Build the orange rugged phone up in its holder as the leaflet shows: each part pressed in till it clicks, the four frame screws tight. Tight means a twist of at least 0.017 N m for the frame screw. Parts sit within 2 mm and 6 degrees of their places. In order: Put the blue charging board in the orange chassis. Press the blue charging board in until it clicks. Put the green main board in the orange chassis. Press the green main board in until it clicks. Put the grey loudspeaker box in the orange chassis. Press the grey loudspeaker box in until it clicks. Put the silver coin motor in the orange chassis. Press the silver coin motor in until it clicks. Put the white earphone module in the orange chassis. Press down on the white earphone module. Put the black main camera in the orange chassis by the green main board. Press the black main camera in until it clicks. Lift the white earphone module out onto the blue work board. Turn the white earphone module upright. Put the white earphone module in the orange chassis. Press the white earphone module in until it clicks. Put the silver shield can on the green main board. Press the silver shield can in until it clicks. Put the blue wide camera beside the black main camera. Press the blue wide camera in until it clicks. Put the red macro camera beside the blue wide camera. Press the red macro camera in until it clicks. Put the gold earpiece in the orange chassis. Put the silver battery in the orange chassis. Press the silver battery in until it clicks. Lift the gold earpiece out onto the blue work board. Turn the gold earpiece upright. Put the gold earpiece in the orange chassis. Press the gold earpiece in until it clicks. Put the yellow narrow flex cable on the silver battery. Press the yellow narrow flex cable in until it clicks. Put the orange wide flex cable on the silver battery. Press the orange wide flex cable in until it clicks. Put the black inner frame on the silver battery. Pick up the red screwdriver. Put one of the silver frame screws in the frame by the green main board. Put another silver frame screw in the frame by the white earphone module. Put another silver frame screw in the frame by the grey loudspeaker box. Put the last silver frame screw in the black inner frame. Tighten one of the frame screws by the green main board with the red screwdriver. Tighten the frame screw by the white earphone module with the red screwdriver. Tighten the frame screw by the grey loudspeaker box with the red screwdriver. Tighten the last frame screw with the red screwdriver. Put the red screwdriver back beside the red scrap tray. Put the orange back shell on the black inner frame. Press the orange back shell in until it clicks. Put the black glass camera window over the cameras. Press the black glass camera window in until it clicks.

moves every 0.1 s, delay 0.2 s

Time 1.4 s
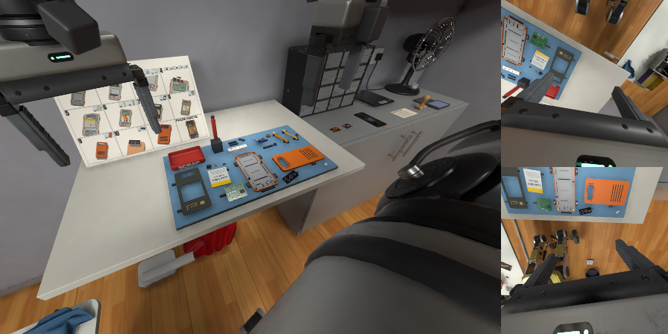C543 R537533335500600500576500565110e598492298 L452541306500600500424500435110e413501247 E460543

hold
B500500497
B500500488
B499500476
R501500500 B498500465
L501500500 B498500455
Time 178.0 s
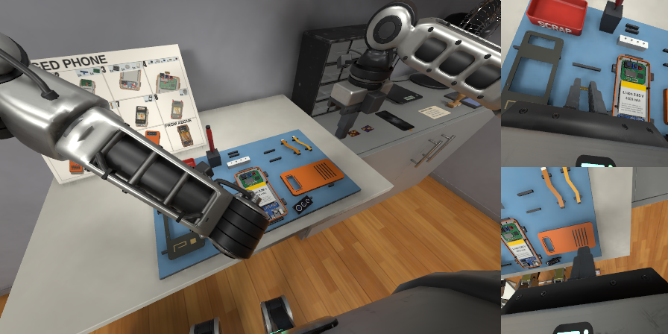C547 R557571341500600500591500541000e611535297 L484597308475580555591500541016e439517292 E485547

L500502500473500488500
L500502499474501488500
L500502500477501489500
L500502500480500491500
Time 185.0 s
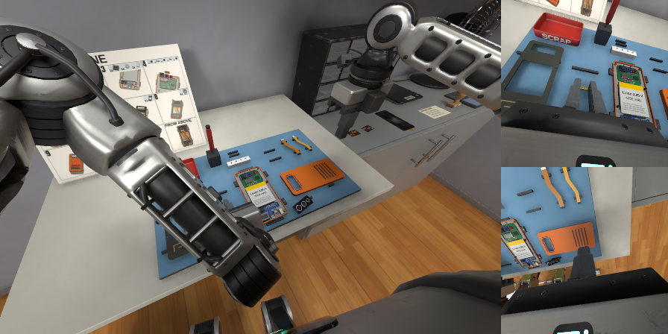C547 R557571341500600500591500541000e611535297 L484596308467558574591500540016e452519293 E485547

L500500501474500488500e454492493
L500501501473501488500
L500502500473501488500
L500503499472500488500
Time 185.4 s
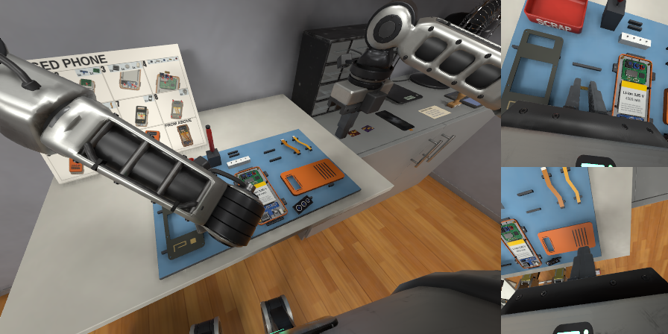C547 R557571341500600500591500541000e611535297 L483597308477583550591500541016e434515291 E485547

L500502500473500488500
L500502500476500489500
L500502499480500491500
L500501499483500493500
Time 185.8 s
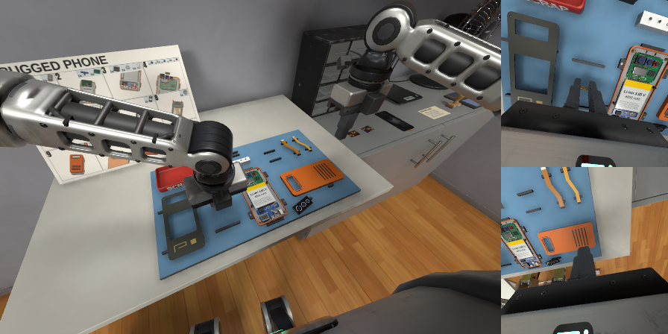C547 R557572341500600500591500541000e611536297 L483598308495599512592500540016e420520287 E485547

L500501500490500496500
L500501500
L500502500
L500505500
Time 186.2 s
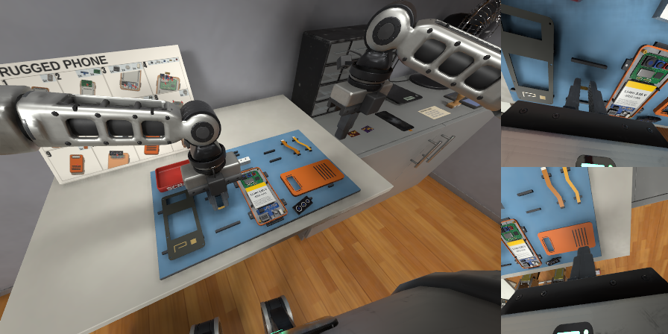C547 R557572341500600500591500541000e611536297 L484599308506599487592500540016e417526287 E485547

L500506500
L500504500
L500502500
hold
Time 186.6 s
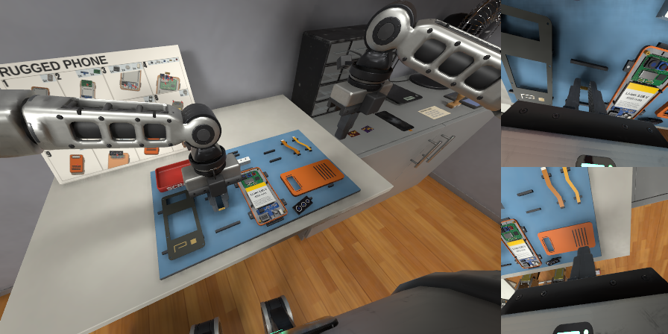C547 R557571341500600500591500541000e611536297 L484600308505599487592500540016e417527287 E485547

hold
L500500500500500500503
hold
L500500500500500500507
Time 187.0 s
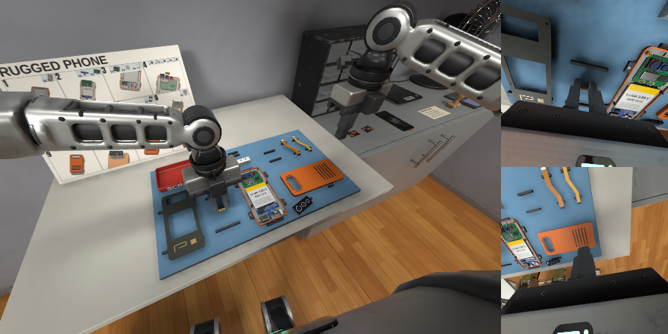C547 R557571341500600500591500541000e611536297 L483601308505599487592500540016e417528287 E485547

hold
hold
L500497500
L500493500
L500488500e499491499
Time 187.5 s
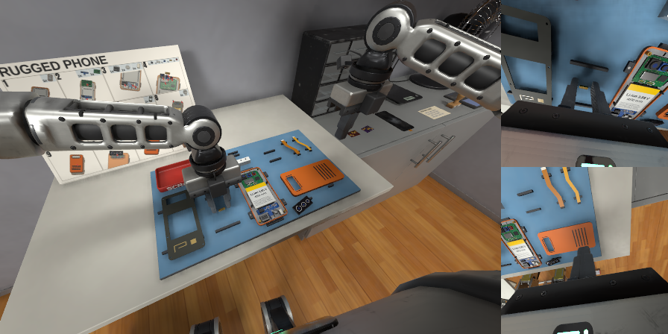C547 R557571341500600500591500541000e611536297 L484601308505599487592500540025e417528287 E485547

L500485500e500488499
L500489500
hold
R500500500
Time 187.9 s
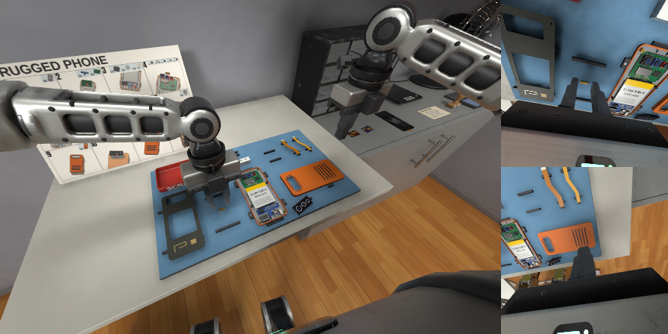C547 R557571341500600500591500541000e611536297 L484596308505599488591500540025e417524286 E485547

hold
L500500500501500500500
L500500500506500503500
L500500500513500506500
L500500500520500509500
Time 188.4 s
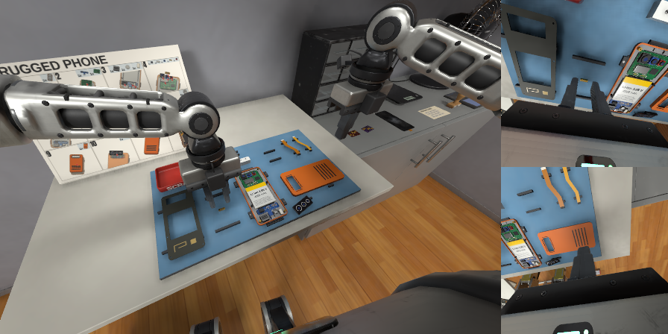C547 R557571341500600500591500541000e611535297 L484595308505599488592500540025e416523286 E485547

L499500500524500511500
L500500501525499511500
L500500501526499512500
L500499500526500512500
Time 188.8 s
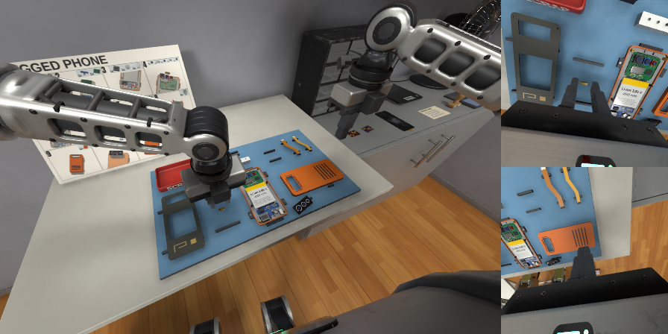C547 R557571341500600500591500541000e611535297 L483595308493599515591501540025e421517287 E485547

L500498500526500511500
L499499500525499511500
L500499500524499511500
L501500499519499509500
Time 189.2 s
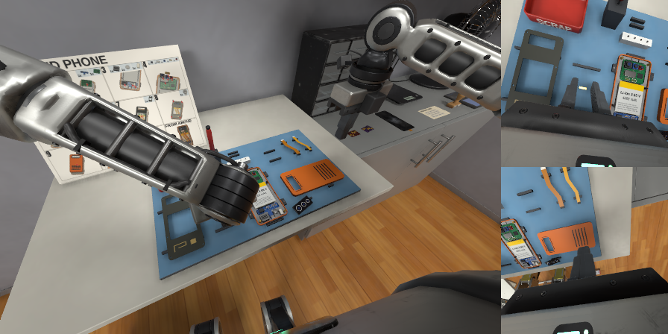C547 R557571341500600500591500541000e611536297 L483595308476582552591500541025e435512290 E485547

L501501498514500506500
L500501499508500503500
hold
hold
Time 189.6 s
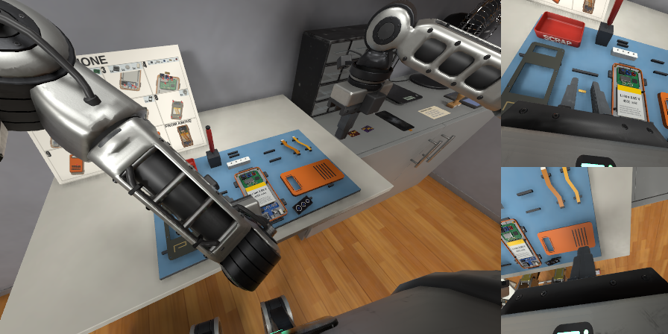C547 R557571341500600500591500541000e611535297 L483595308466560573591500542025e452515292 E485547

L500505500499501500500
L500509500500502500500e498509502
L500509500500502500500e497512502
L500508500500502500500e496511502
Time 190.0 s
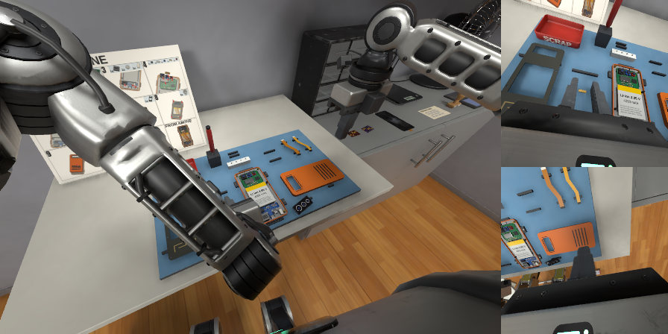C547 R557571341500600500591500541000e611535297 L483595308466558574591500541025e453516292 E485547

L500505500e498507501
L500503500e498503501
hold
hold
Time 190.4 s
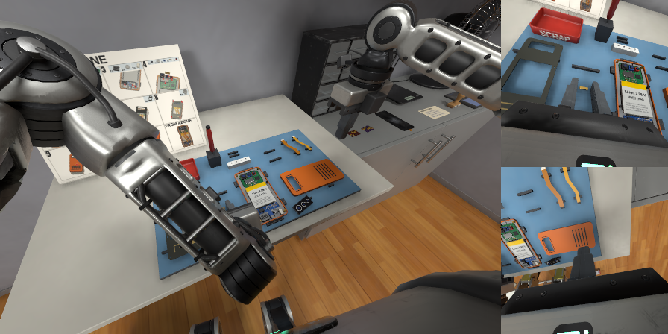C547 R557571341500600500591500541000e611535297 L483599308468558575592500539025e452520293 E485547

L500501500500500500493
hold
hold
hold
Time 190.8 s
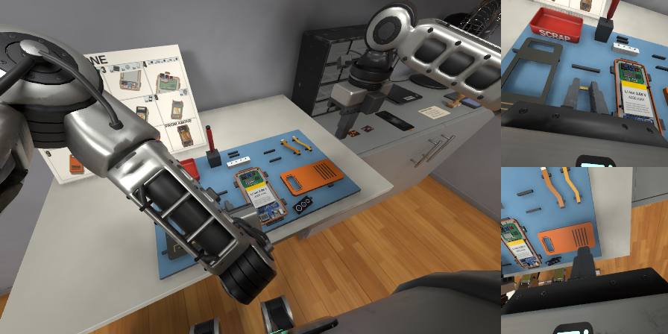C547 R557571341500600500591500541000e611535297 L483599308468558575592500539018e452521293 E485547

L500501499499500500496
hold
hold
hold
